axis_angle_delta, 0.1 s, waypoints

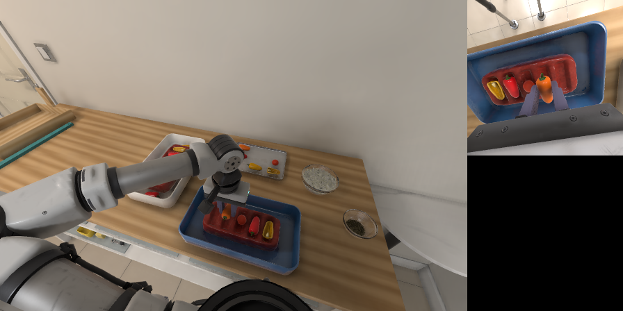R 525 117 70, -1 -1 -100, 3 100 -1, 25. Base. Head 16 43. Camera 250 22 560, 71 20 -68, 27 -96 0

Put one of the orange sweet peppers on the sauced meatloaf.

position: 0.1 0.2 -2.4; rotation: -0.27 0.02 -0.96 0.1; gripper: 2.3
base: 0.0 0.0 0.0
head: -0.1 0.0
